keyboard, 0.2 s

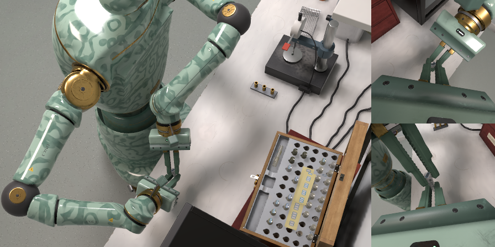R -156 1221 445, 41 58 71, 87 1 -50, 9. L -154 1174 450, -1 78 -62, -100 0 2, 11. Camera 1301, -9 89 45, 100 10 0

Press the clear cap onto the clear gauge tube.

R> x9 L> x11
